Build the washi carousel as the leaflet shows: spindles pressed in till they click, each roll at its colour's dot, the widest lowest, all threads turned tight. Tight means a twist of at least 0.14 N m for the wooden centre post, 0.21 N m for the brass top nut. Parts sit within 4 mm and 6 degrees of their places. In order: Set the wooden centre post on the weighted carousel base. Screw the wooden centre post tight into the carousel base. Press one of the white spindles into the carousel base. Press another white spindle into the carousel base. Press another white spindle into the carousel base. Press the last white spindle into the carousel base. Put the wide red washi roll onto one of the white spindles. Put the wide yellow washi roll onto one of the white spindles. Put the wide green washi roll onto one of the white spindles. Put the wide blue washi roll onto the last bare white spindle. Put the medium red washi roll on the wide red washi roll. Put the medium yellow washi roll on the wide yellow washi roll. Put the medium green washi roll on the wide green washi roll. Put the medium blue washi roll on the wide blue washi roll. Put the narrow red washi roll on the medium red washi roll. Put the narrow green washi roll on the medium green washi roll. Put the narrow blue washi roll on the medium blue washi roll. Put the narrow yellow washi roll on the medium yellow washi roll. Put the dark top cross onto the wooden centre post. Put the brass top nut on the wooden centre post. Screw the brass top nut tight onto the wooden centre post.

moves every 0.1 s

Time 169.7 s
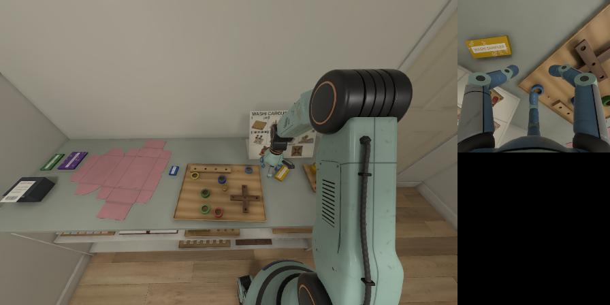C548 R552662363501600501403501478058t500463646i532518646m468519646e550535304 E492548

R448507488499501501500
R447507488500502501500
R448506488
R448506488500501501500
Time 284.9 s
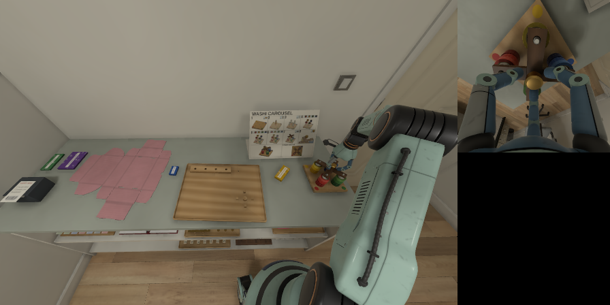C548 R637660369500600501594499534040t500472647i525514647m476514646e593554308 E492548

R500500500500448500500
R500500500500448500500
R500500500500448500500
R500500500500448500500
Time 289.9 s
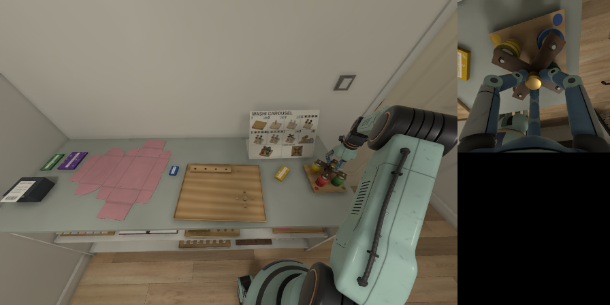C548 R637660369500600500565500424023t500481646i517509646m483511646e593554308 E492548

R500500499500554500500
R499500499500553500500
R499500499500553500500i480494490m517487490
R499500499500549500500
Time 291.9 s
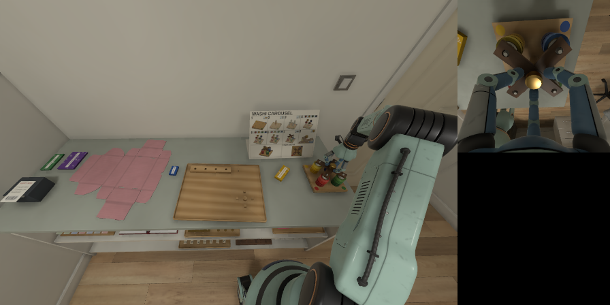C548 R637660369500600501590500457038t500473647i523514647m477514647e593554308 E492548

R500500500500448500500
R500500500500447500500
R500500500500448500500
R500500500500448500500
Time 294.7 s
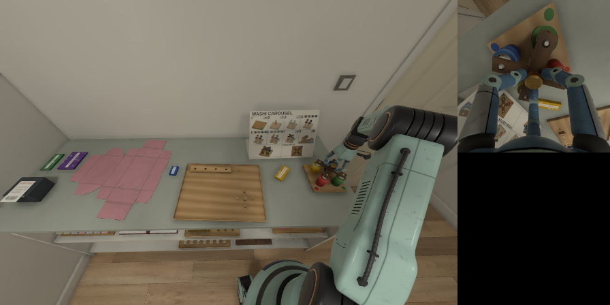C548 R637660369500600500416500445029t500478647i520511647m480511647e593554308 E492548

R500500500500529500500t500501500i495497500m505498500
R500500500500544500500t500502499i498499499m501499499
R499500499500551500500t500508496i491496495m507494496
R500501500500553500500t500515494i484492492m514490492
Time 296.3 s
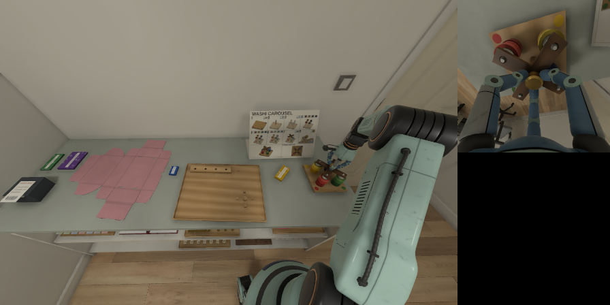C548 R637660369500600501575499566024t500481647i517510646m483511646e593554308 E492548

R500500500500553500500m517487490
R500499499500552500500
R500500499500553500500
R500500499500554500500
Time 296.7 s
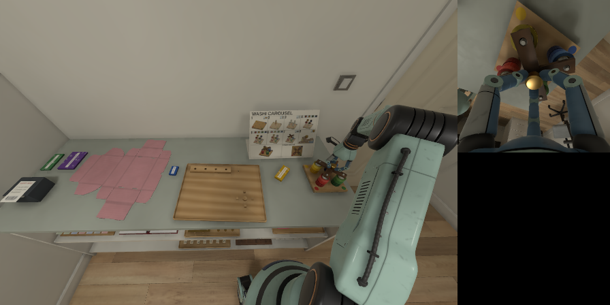C548 R637660369500600501600500492024t500481647i517510646m483510646e593554307 E492548

R500499499500552500500
R500500499500553500500
R500500499500552500500
R500500499500553500500
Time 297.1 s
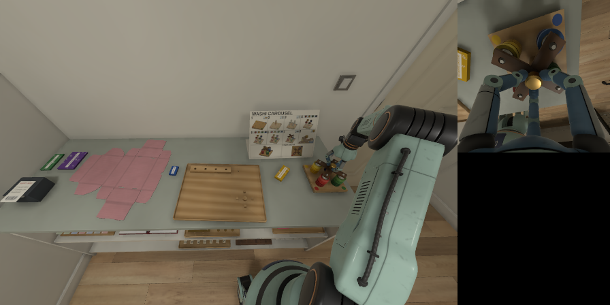C548 R637660369501600501564500423024t500480647i517510646m483510646e593554307 E492548

R500500499500554500500
R499500499500553501500
R499500499500552501500
R500500500499548500500
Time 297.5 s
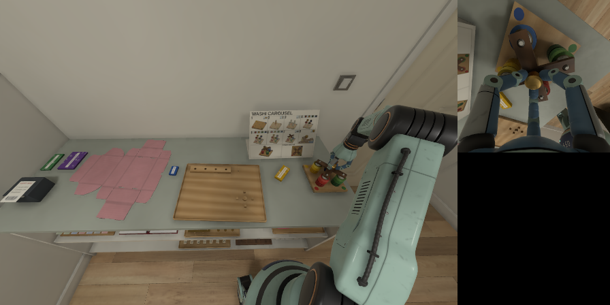C548 R637661369500600501488501401024t500480647i517510646m482510646e593554307 E492548

R499499500499530500500i483490491
R499499500500510500500
hold
hold
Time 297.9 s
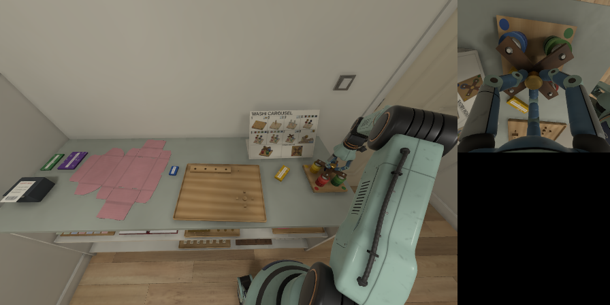C548 R637660369500600500462501408024t500480647i517510646m482510646e593554308 E492548

R500499500500497500500t500508497i491495496m509493496
R500499500500494500500t500501500i499500500m501500500
R500499500500489500500t500498500i502501500m498501500
R499500500500483500500t500496500i504501500m497502500
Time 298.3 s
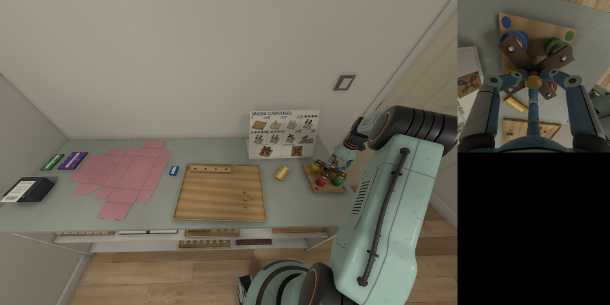C548 R637660369500600500471500404027t500479647i518511647m481510647e593554308 E492548

R500500500500469500500t500494499i505502499m496503499
R500500500500455500500i506502500
R500500500500449500500i503502500m498502500
R500500500500447500500
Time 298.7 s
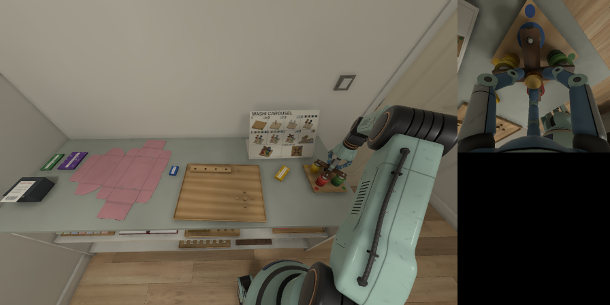C548 R637660369500600500531500405037t500473646i523513646m477513646e593554308 E492548

R500500500500448500500
R500500500500447500500
R500500500500447500500
R500500500500448501500t500501500
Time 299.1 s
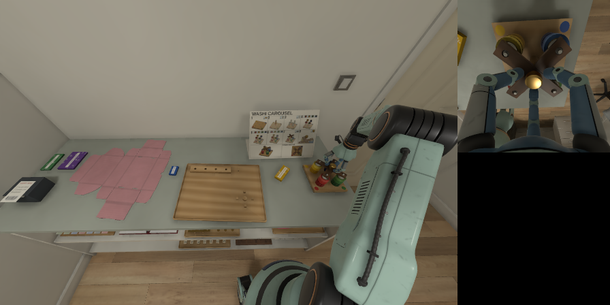C548 R637660369501600501590500456038t500473646i523514646m477513646e593554308 E492548

R500500500500448501500
R500500500500448500500
R500500500500447500500
R500500500500448500500
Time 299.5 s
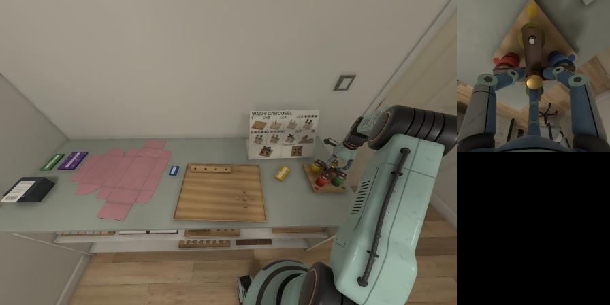C548 R637660369500600501594500534037t500474646i523514646m477513646e593554308 E492548

R501500500500448500500
R500500500500448500500
R500501500500447500500
R500500500500447500500
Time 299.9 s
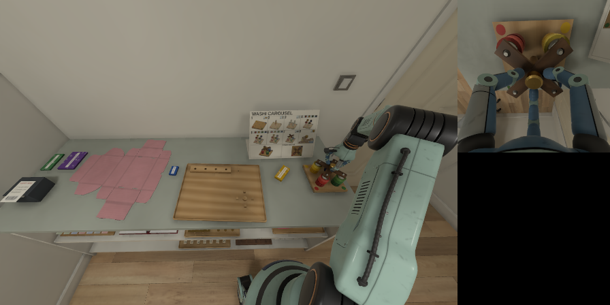C548 R637660369500600501542499591037t500474646i523514646m477513646e593554308 E492548

R500500500500447500500
R500500500500448500500
R500500500500448500500
R500500500500447500500
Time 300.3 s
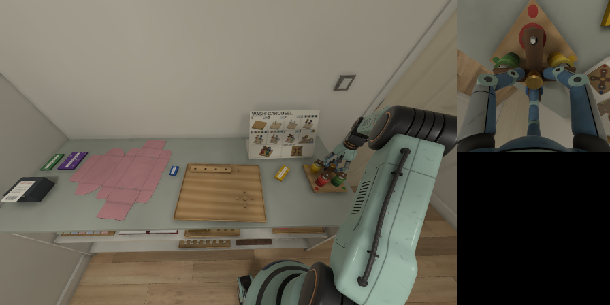C548 R637660369500600501464499593037t500474646i523514646m477513646e593554308 E492548

R500500500500447500500
R500500500500447500500
R500500500500447500500
R500500500500448500500
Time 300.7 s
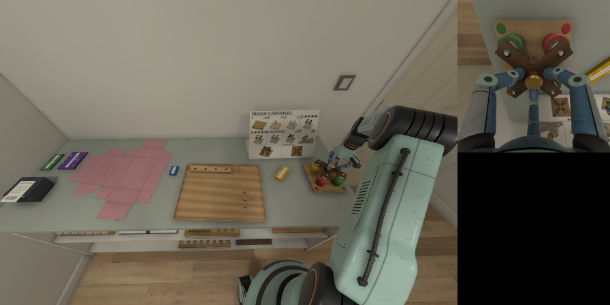C548 R637660369500600501408499539037t500474646i523514646m477513646e593554308 E492548

R500500500500448500500
R500500500500448499500
R500500500500447500500
R500499500500450500500
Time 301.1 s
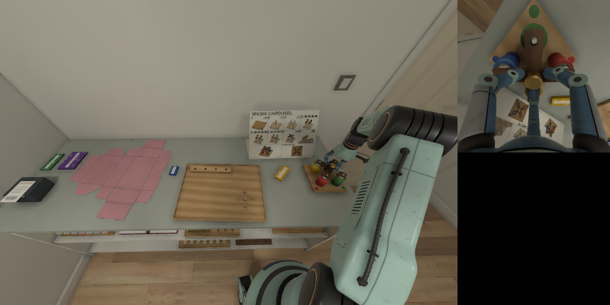C548 R637660369500600500407500462037t500474646i523514646m477513646e593554308 E492548

R500500500500469500500
hold
hold
R500500500501500500500
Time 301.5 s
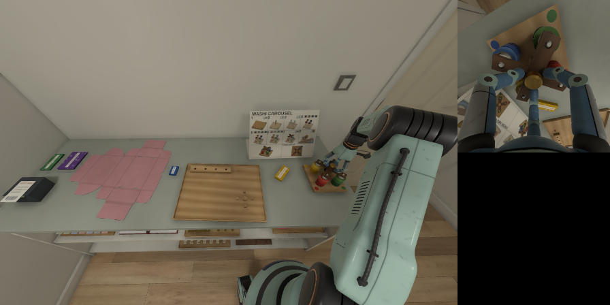C548 R637660369500600500421500438037t500474646i523514646m477513646e593554308 E492548

hold
R500500500500500500500
R500500500t500504500i497498500m504498500
R500500500500503500500
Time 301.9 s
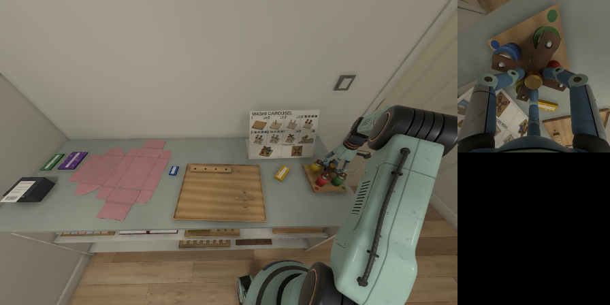C547 R637660369500600501421501438037t500474646i523514646m477513646e593554308 E492548

R500500500500506500500t500504500m504498500
R500500500500509500500t500504500i497498500m504498500
R500500500500514500500t500504500i497498500m504498500
R500500500500528500500t500499500i497498500m500499500
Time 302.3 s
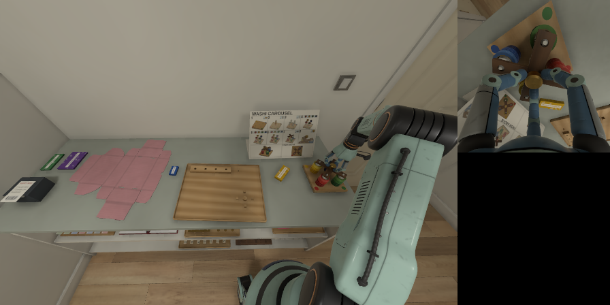C548 R637660369500600501415501447028t500478647i520511646m481511647e593554308 E492548

R500500499500544500500t500501499i499500500m501498499
R500500500500552500500t500507497i493496497m508494496
R500500500500553500500t500514495i487493493m516490492
R500500500500552500500t500516493i482490490m520488489
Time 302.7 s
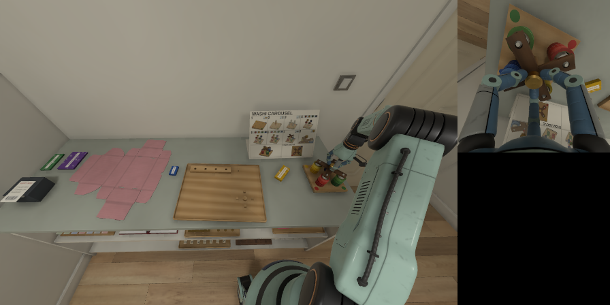C548 R637660369500600501401500511026t500479646i518510646m482511646e593554308 E492548

R500500500500552501500
R500500500500553501500i483491491
R500500500500553500500m518488490
R500500500500553500500
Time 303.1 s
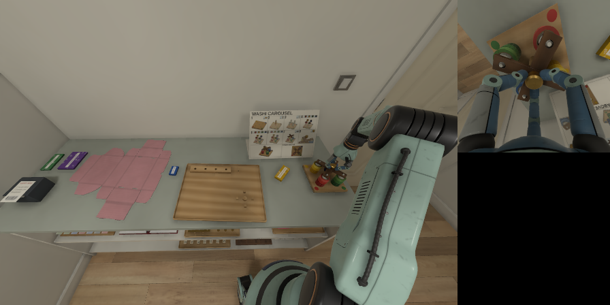C548 R637660369500600501439499579024t500480646i518510646m483511646e593554308 E492548

R500500500500552500500
R500500500500552500500
R500500500500554501500
R500500500500554501500
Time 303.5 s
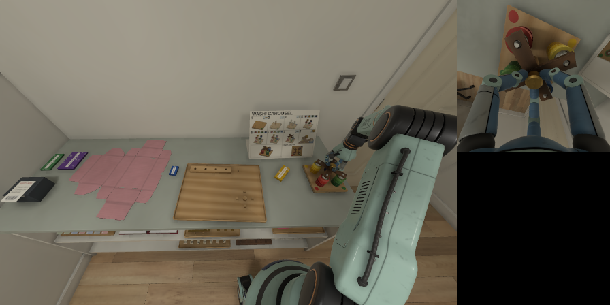C548 R637660369500600501525499597024t500480646i518510646m483511646e593554308 E492548

R500500500500552500500
R500500500500552500500
R500500500500553500500
R500500500500553500500
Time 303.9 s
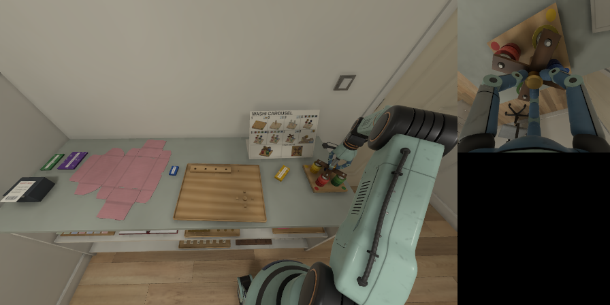C548 R637660369500600501586499551024t500480646i518510646m483511646e593554308 E492548

R500500500500554500500
R500500500500553500500
R500500500500553500500i482492491m517487490
R500500500500553500500
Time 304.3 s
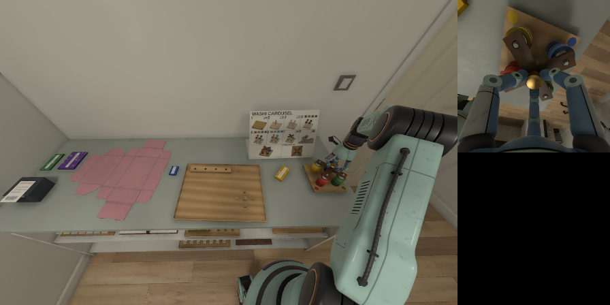C548 R637661369500600501596500473024t500480646i518510646m483511646e593554308 E492548

R500500500500553500500
R500500499500553500500
R500500499500554500500
R500500500500553500500t500512495i484494493m514488492
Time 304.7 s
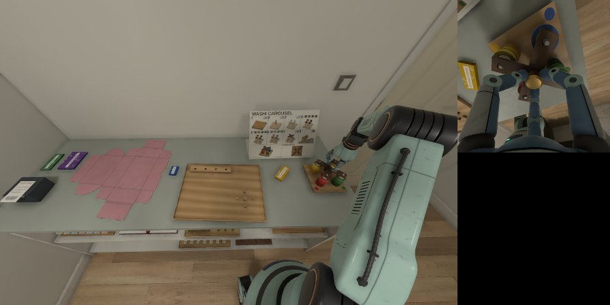C548 R637661369500600501548501412024t500480646i518509646m484512646e593554308 E492548

R500500500500551500500t500514494i482494491m515486490
R500500500500539500500i480496491m514483490
R500500500500483500500i480497491
Ri479498491m513482490
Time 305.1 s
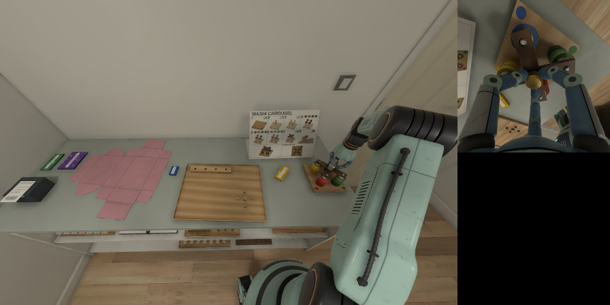C548 R637661369500600501516501401024t500480646i518508645m484511646e593554308 E492548

hold
Ri484494491m518487489
hold
Rt500508497i491496496m511493495
R498500500500499500500t500501500i499500500m501499500
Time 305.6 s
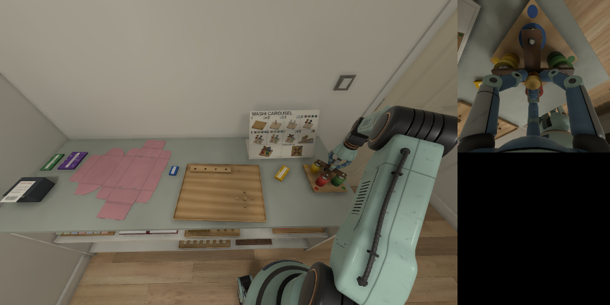C548 R637661369500600501526501403024t500480646i516510645m481510646e593554308 E492548

R498499500500497500500t500498500i502501500m498501500
R498500500500495500500t500496500i503502500m496501500
R499500500500492500500t500493500i505503500m494503500
R499500500500488500500t500494500i506503500
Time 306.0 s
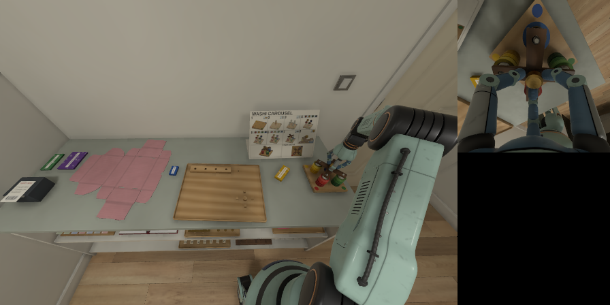C548 R637660369500600501533501406033t500475647i520513646m478511647e593554308 E492548

R500500500500479499500m497503500
R500500500500467499500i503500501
R500500500500459500500m500501500
R500500500500455500500
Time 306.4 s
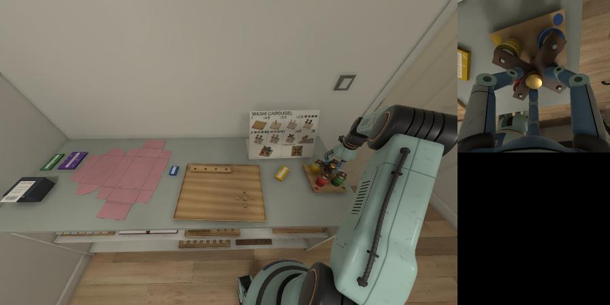C548 R636660369501600501577500437041t500472647i525514647m475514647e593554308 E492548

R500500500500455500500
R500500500500454500500
R500500500500454500500
R500500499500455500500
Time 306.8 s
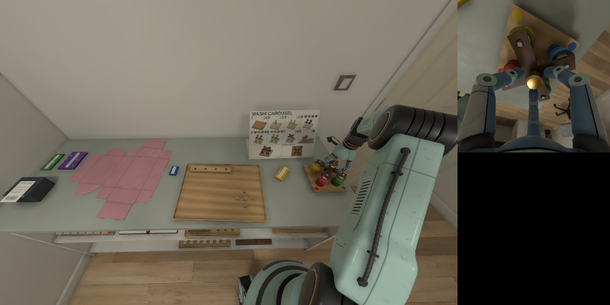C548 R636660369501600501600499501041t500472647i525514647m475514647e593554308 E492548

R500500499499464500500
R500500500499481500500
hold
hold
hold
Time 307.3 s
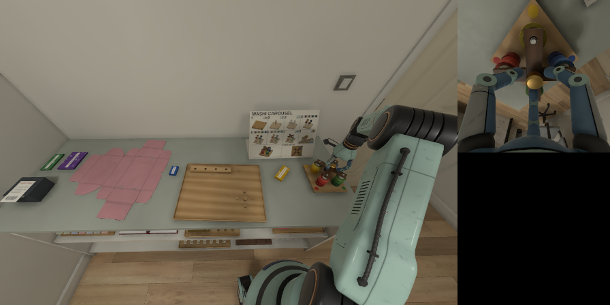C548 R636660369501600500597499526041t500472647i525514647m475514647e593554308 E492548

Rt500505500i495497500m505498500
hold
Rt500505500i495497500m505498500
Rt500505500i495497500m505497500
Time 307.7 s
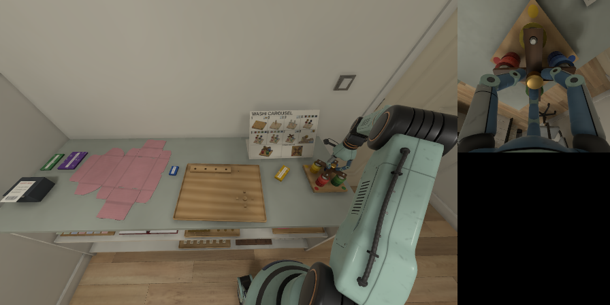C548 R636660369501600500597499525031t500476647i520511647m479512647e593554308 E492548

Rt500505500i495497500m505497500
Rt500505500i499500500m505497500
Rt500501500i497499499m502499499
Rt500508496i487493494m511493494
Rt500514492i479488488m519489488
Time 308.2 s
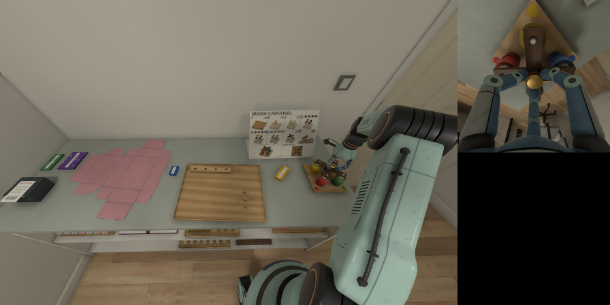C548 R636660369501600500597499525025t500481646i518510647m482510647e593554308 E492548

Rt500515492i478487487m520488488
Rt500514493i479488488m520489489
Rt500515493i479488488m521489488
Rt500517491i476486485m523488486
Rt500518491i475485484m525487485
Rt500520490i473484482m527486483
R500500500500502500500t500525486i467481476m532482477
R500500500500508500500t500526485i466480474m534482475
